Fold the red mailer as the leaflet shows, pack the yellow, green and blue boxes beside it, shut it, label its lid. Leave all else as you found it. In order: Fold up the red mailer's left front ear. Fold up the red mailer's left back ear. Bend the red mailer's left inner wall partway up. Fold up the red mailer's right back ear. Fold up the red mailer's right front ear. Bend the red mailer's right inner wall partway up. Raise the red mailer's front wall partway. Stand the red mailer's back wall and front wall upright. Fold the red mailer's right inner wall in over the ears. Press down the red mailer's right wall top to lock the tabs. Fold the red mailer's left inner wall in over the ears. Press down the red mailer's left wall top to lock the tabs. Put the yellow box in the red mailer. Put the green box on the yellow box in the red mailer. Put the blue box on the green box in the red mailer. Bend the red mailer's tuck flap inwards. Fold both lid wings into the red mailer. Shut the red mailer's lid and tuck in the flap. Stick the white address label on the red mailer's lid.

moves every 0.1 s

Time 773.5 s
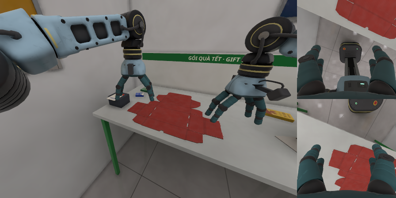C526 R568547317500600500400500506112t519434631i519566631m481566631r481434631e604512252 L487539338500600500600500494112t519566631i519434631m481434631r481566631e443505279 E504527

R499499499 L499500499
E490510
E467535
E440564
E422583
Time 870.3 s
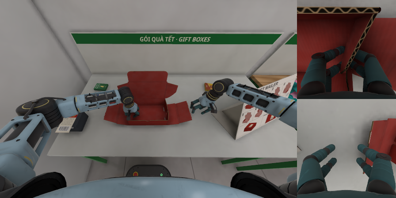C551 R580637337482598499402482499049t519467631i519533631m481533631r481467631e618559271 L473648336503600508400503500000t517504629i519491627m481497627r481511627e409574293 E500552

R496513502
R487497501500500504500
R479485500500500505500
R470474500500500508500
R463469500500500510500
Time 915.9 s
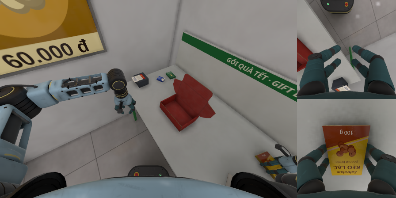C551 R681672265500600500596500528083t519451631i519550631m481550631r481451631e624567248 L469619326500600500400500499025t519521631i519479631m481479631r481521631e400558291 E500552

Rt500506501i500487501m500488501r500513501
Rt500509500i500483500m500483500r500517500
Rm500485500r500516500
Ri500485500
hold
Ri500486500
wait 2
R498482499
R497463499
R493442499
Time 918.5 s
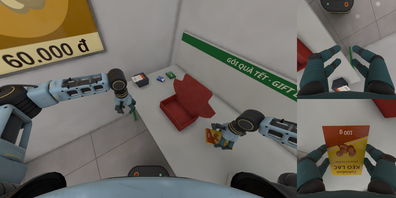C551 R596642296501600499524500597079t519452631i519547631m481548631r481452631e628547236 L469619326499600500400499499025t519521631i519479631m481479631r481521631e401558291 E500552

R427500545501469501500
R435501555501470501500
R443502564501472500500
R450502570500473500500
R454502573501473500500
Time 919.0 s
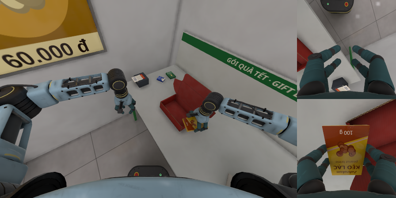C551 R573643317501600499485501599079t519452631i519547631m481548631r481452631e621566262 L469619326499600500400500499025t519521631i519479631m481479631r481521631e401558291 E500552

R457503573501474501500
R461503568501475500500
R466502561501478500500e452510550
R473501547501483500500
R481500534501488500500
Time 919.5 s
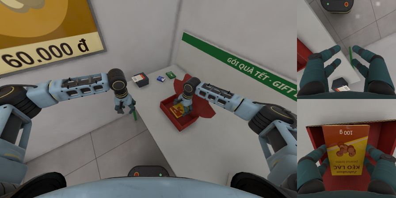C551 R556644346500600499451501587079t519452631i519547631m481548631r481452631e602574284 L469619326500600500400500499025t519521631i519479631m481479631r481521631e401558291 E500552

R490500519
R497500509502497500500
hold
hold
hold
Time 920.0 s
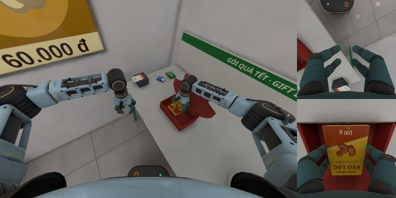C551 R554645350500600500447500585079t519452631i519547631m481548631r481452631e597574288 L469619326500600500400500499025t519521631i519479631m481479631r481521631e401558291 E500552

R500499498
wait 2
R505511502
R509524505499501501500
R509536505
R505541503
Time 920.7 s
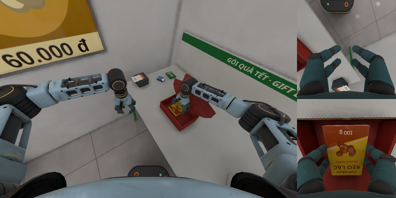C551 R556651351500600499448501585079t519452631i519547631m481548631r481452631e596576288 L469619326500600500400500499025t519521631i519479631m481479631r481521631e401558291 E500552

R502544500
R500543498
R500538498
R500530498
R500518499
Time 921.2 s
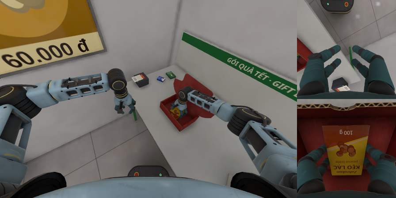C551 R557668351499600499448501586079t519452631i519547631m481548631r481452631e589583288 L469619326500600500400500499025t519521631i519479631m481479631r481521631e401558291 E500552

R500509498
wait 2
R500499499
hold
Rt500504500i500493500m500493500r500508500
Rt500501500i500501500m500501500r500501500
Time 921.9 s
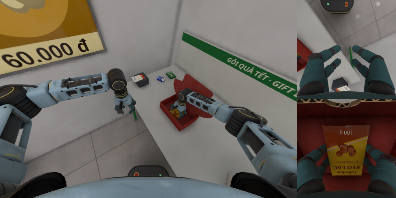C551 R557671351500600499448500586081t519452631i519548631m481548631r481452631e588584288 L469619326500600500400500499025t519521631i519479631m481479631r481521631e401558291 E500552

Rt500498500i500502500m500502500r500498500
Rt500496500i500504500m500504500r500496500
Rt500492500i500507500m500507500r500493500
Rr500493500
Rt500496500i500504500m500504500r500496500
hold
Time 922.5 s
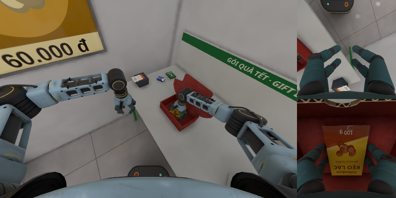C551 R557671351500600499448500586095t519445631i519556631m481556631r481444631e588584288 L469619326500600500400500499025t519521631i519479631m481479631r481521631e401558291 E500552

Rt500501500
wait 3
R500500499
hold
R501500498
hold
hold
R500499499
hold
hold
R500486499 L492514499t500512500i500488500m500489500r500512500
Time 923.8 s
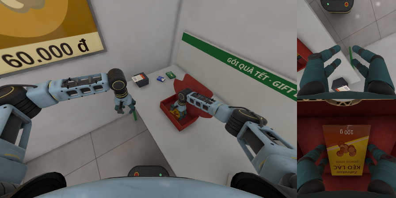C551 R557671351500600499448500586095t519445631i519556631m481556631r481444631e588584288 L469619326500600500400500499025t519521631i519479631m481479631r481521631e401558291 E500552

R500471499e512486502 L484529498t500524500i500476500m500477500r500524500
R500454499 L472546497t500533500i500466500m500467500r500534500
R499443498 L461553497500498500500t500534500i500464499m500464499r500536500
R496438495 L447549495500488500500i500474499
R492439491 L435538495500476500500t500512499r500515499
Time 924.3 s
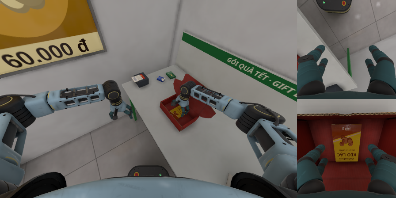C551 R557653351500600500448500586095t519445631i519556631m481556631r481444631e596577288 L457636325500600500400500495106t519562632i519440632m481440632r481560632e394563284 E500552

R485455483 L425523493501465500500t500504499
R480474477 L420510493501458500500
R483489481 L418503493501454500500
L418500493500453500500m500499500
L418499493500452500500
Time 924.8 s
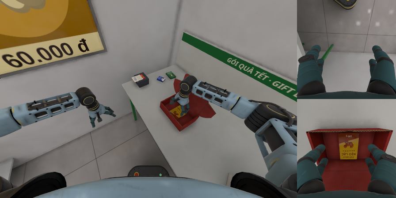C551 R551642345500600500448500586095t519445631i519556631m481556631r481444631e600574287 L425642323501600500419501441112t519566631i519434631m481434631r481566631e381561265 E500552

L418499493500452501500
L418499493500452501500
L418499493500453501500
L419499493500454500500
L423499493500456500500
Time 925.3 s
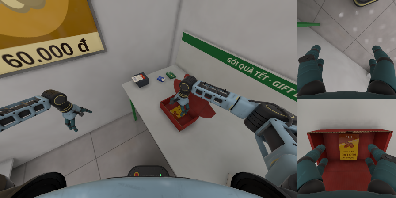C551 R551642345500600499448500586095t519445631i519556631m481556631r481444631e600574287 L394642321500600500469500405112t519566631i519434631m481434631r481566631e375556251 E500552

L433499494500461500500
L446499495500468501500
L466499496500480501500
L484498497500490501500
hold
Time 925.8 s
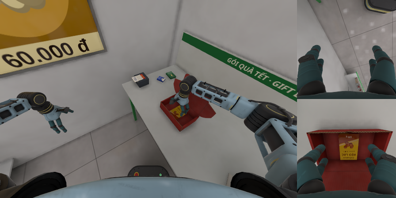C551 R551642345500600499448500586095t519445631i519556631m481556631r481444631e600574287 L370642318501600500517500401112t519566631i519434631m481434631r481566631e375555248 E500552

R501499498 L500499499
hold
hold
L501499499 B500501499
B500503495
